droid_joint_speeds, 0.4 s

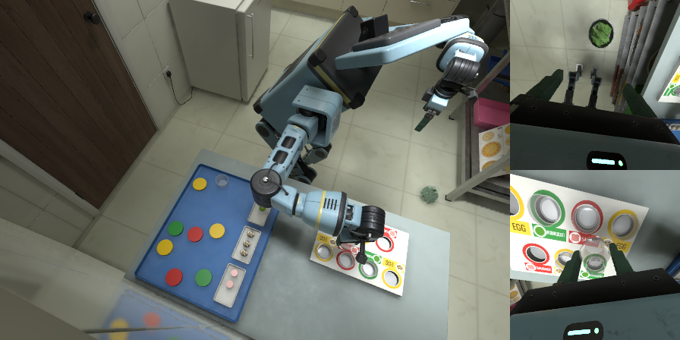R joints -48 87 87 107 92 -97 70, 387 -542 99, -1 0 -100, -83 -56 1, 51. L joints 146 9 -85 92 114 -98 85, 431 -23 254, 0 0 -100, 0 -100 0, 110. Torso joints 338. Base. Camera 248 -914 1009, -27 43 -86, 85 52 0

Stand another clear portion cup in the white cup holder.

[0.03, 0.73, -0.17, -0.90, 0.03, 0.14, -0.18, 0.55, 0.00, 0.00, 0.00, 0.00, 0.00, 0.00, 0.00, 0.00, 0.000, 0.000, 0.000, 0.000]
